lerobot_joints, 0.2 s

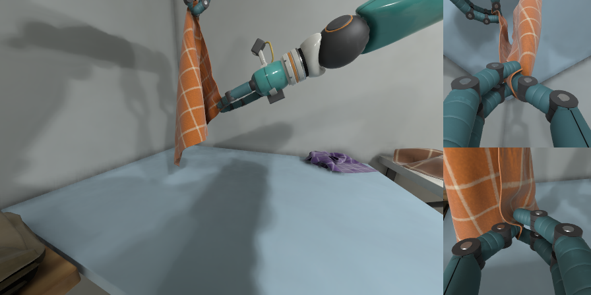R joints 120 74 -107 113 145 1 44, 572 -46 198, 48 78 -40, 86 -52 2, 0, tips 0 -3 146, 12 4 147, -12 4 147. L joints 156 28 -119 45 -42 93 148, 578 19 393, 19 4 -98, -33 95 -3, 0, tips 0 -3 143, 12 -4 147, -12 -3 146. Torso joints 426. Base. Head -5 15. Camera 195 -8 189, 96 -8 -26, -9 -100 0
{"right_j1.pos": 120.2, "right_j2.pos": 73.8, "right_j3.pos": -107.4, "right_j4.pos": 113.3, "right_j5.pos": 145.3, "right_j6.pos": 0.9, "right_j7.pos": 44.2, "right_grip.pos": 0, "right_thumb_x.pos": 0.0, "right_thumb_y.pos": -3.5, "right_thumb_z.pos": 145.6, "right_index_x.pos": 11.5, "right_index_y.pos": 4.3, "right_index_z.pos": 147.0, "right_middle_x.pos": -11.5, "right_middle_y.pos": 4.0, "right_middle_z.pos": 146.9, "left_j1.pos": 155.6, "left_j2.pos": 28.2, "left_j3.pos": -118.5, "left_j4.pos": 44.6, "left_j5.pos": -41.9, "left_j6.pos": 93.4, "left_j7.pos": 147.7, "left_grip.pos": 0, "left_thumb_x.pos": 0.0, "left_thumb_y.pos": -3.1, "left_thumb_z.pos": 142.9, "left_index_x.pos": 11.5, "left_index_y.pos": -4.3, "left_index_z.pos": 146.7, "left_middle_x.pos": -11.5, "left_middle_y.pos": -3.1, "left_middle_z.pos": 146.5, "t1.pos": 426.3, "forward.pos": 0.0, "left.pos": 0.0, "turn_left.pos": 0.0, "pan.pos": -5.0, "tilt.pos": 15.1}

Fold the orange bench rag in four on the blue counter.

{"right_j1.pos": 121.2, "right_j2.pos": 75.1, "right_j3.pos": -105.0, "right_j4.pos": 109.8, "right_j5.pos": 140.3, "right_j6.pos": -10.8, "right_j7.pos": 49.1, "right_grip.pos": 0, "right_thumb_x.pos": 0.0, "right_thumb_y.pos": 25.6, "right_thumb_z.pos": 126.0, "right_index_x.pos": 11.5, "right_index_y.pos": -18.9, "right_index_z.pos": 133.8, "right_middle_x.pos": -11.5, "right_middle_y.pos": -20.2, "right_middle_z.pos": 133.0, "left_j1.pos": 155.7, "left_j2.pos": 29.8, "left_j3.pos": -117.2, "left_j4.pos": 47.4, "left_j5.pos": -43.5, "left_j6.pos": 92.2, "left_j7.pos": 139.9, "left_grip.pos": 0, "left_thumb_x.pos": 0.0, "left_thumb_y.pos": -26.1, "left_thumb_z.pos": 126.1, "left_index_x.pos": 11.5, "left_index_y.pos": 19.3, "left_index_z.pos": 132.9, "left_middle_x.pos": -11.5, "left_middle_y.pos": 18.4, "left_middle_z.pos": 133.5, "t1.pos": 425.2, "forward.pos": 0.0, "left.pos": 0.0, "turn_left.pos": 0.0, "pan.pos": -5.0, "tilt.pos": 15.1}
